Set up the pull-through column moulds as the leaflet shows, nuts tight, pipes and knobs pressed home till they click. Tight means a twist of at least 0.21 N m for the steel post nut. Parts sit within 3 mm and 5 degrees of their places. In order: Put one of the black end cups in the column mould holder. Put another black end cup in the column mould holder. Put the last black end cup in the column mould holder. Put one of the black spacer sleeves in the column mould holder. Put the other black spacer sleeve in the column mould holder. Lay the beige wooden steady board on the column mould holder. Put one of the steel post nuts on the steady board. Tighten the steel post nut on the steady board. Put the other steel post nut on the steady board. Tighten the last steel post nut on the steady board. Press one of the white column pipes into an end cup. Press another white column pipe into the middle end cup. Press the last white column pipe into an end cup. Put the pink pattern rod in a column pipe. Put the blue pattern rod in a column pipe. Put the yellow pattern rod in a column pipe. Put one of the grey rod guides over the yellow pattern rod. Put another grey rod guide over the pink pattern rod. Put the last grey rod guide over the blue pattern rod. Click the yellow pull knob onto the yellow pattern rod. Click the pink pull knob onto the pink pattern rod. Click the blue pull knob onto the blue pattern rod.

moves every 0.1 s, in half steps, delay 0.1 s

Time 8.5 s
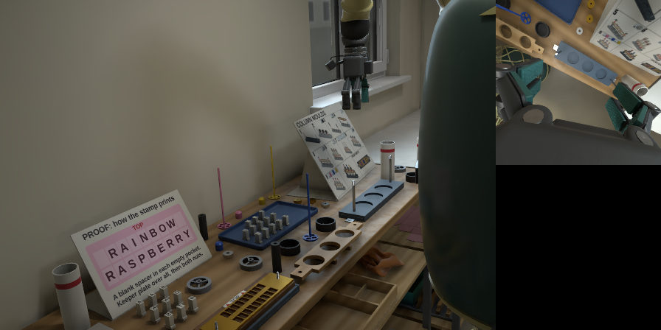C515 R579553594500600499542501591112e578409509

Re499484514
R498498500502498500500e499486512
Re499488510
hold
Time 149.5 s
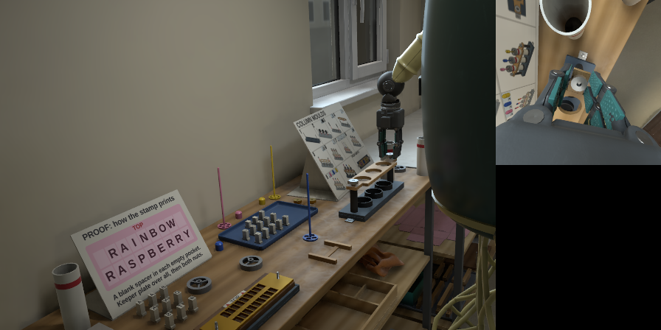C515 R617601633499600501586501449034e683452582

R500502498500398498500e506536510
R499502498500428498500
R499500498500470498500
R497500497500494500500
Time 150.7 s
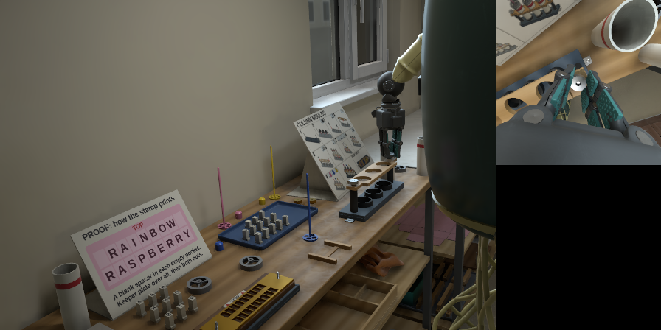C515 R617601633500600501599500510023e684454582

R498502501500604502500
R498502501501604502500e489516512
R498502501501604504500
R498502501501606504500e489512510
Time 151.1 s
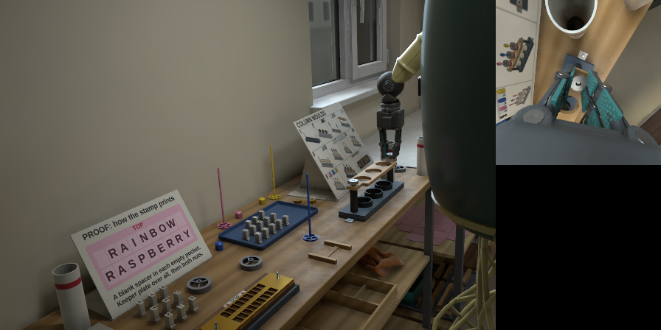C515 R617601633500600501579500439023e682452582

R498502501501604504500e485510511
R498502501501604502500
R496502501501606502500e489510510
R498502501501606502500e485506511
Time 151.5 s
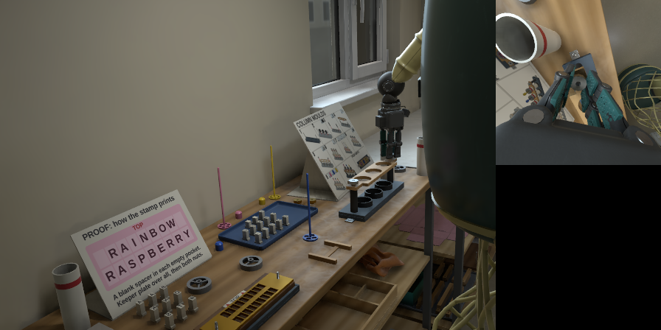C515 R617602633500600501514501401023e680451583

R498502501501604504500e485506511
R498502501501604504500
R498502501501604502500e485506509
R498502501501604502500e481502510
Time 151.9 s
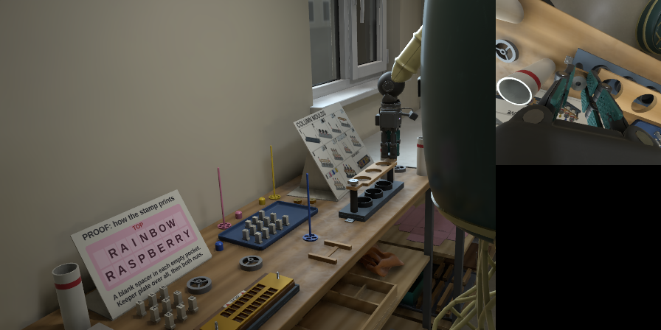C515 R617602633500600501439501420023e677449584

R496502501501606502500e481502510
R496500501500606502500e481502510
R498500501501604504500e479500509
R498500501501604504500e477498509
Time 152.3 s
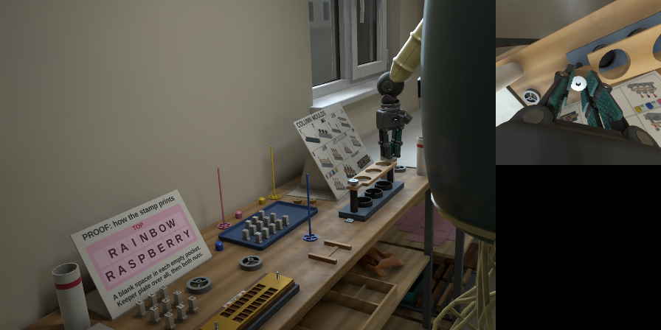C515 R617602633500600501403501477023e672446585

R498500501501606504500
R496500501501608502500e471496509
R498500501501610502500e465492510
R496500501501610502500e463490509
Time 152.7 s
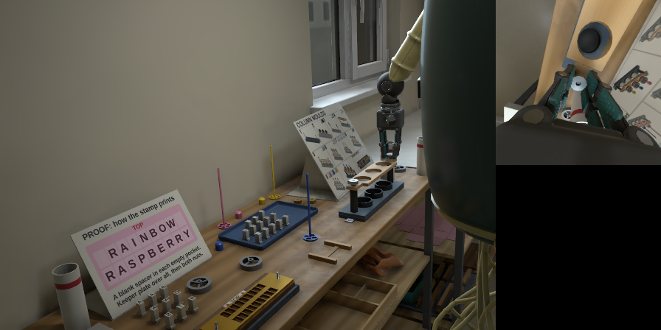C515 R617602633500600501421500561023e665443586

R496500501501610502500e458490510
R496500501501610504500e454488509
R496500501501610504500
R496500499501610502500e446490509
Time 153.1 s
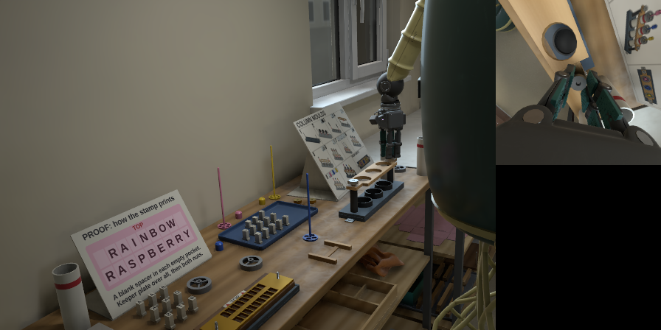C515 R617602633500600500491500600023e655438587

R496500499501596502500
R496500501500580502500
R496500499500570502500e455498507
R496500499501550502500
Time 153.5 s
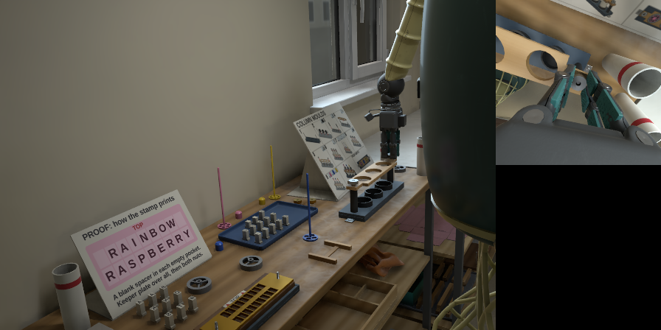C515 R617602633500600500559500581023e645434588

R494500500500522500500
hold
hold
R496500499501498502511
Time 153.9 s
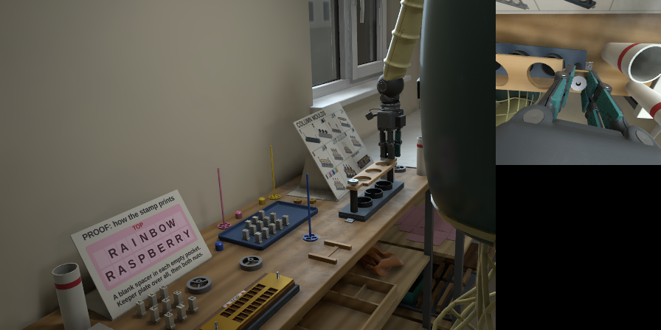C515 R617602633500600500576500565023e639433589

hold
hold
R499500498500500500500
R500498498500490500500
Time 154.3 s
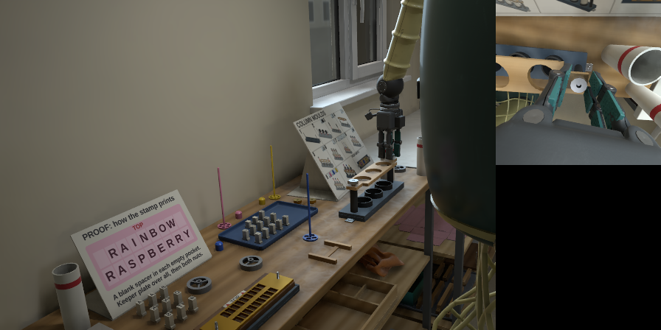C515 R616602634499600501576500565034e639433589

R500498498500450498500e524512502
R499498496500410498500
R499498496502394499500e564524500
R501498496502390499500e566530498
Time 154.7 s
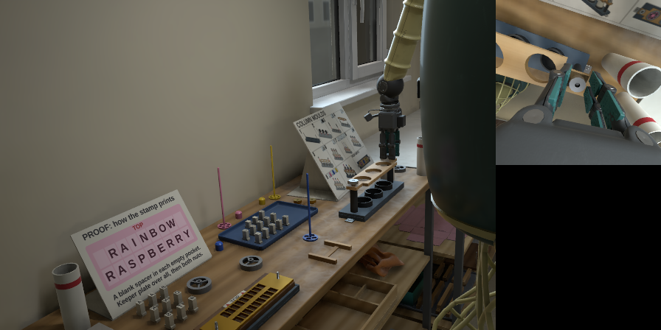C515 R617602634500600500549500587034e644434588

R500498498500390498500e566534498
R497500497500392498500
R499498498500392498500e562538499
R499500496500390498500
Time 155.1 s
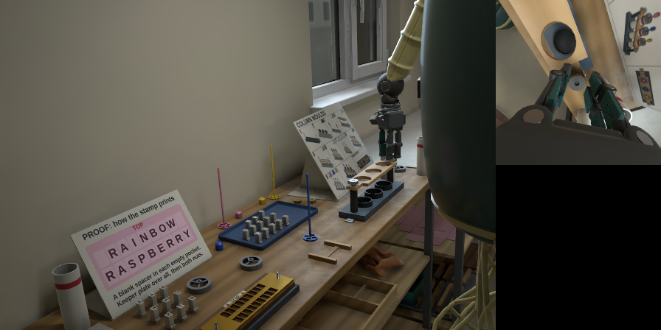C515 R617602634499600501469499595034e657438587

R499498496503390497500e548538500
R497500495502392499500e541538500
R497498495500392498500
R496498493500392498500e541544502
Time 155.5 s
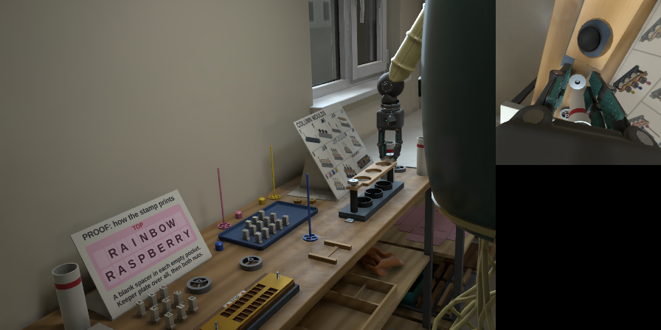C515 R617602634500600501409499542034e666442586

R498498491502394499500e530538503
R498498493502394499500e528540503
R497498495501396496500e528544505
R497498495501396496500
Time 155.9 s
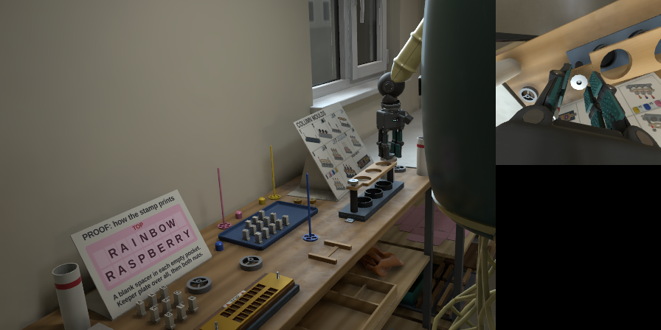C515 R617602634499600501407499463034e672445584

R499498496500396498500e525544506
R499500496500396498500
R497500497500396498500e519542507
R497500495500396498500
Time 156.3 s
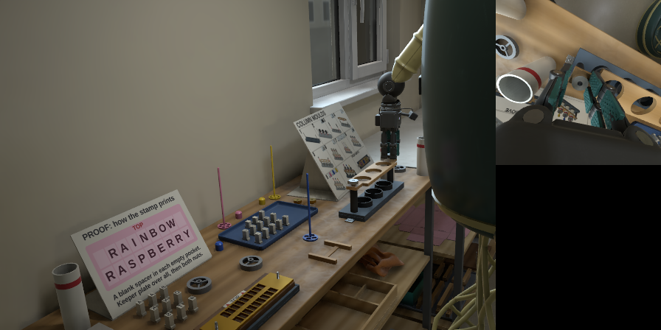C515 R617602634499600501451500413034e677447583

R499500496500396498500e513538507
R499500496500396498500
R499500498501396496500e512542509
R497500497500396498500
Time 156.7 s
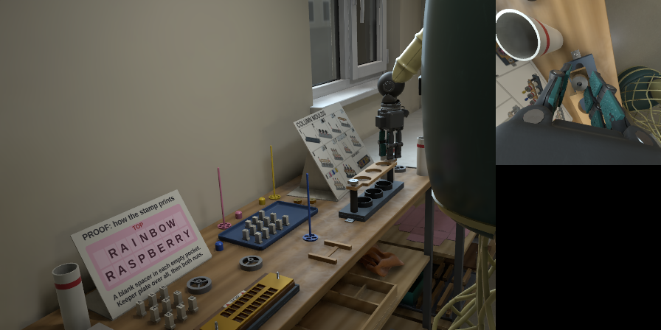C515 R617602634499600501537501407034e680450582

R499502498500396498500e510540509
R499502498500396498500
R500500498500396498500e504536509
R499500498500396498500
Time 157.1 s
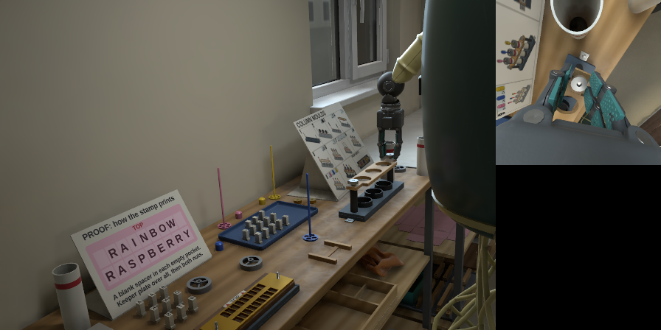C515 R617602634499600501591501459034e683452582

R499502498500412498500e501532511
R497502497500452498500
R499502498500486498500
hold
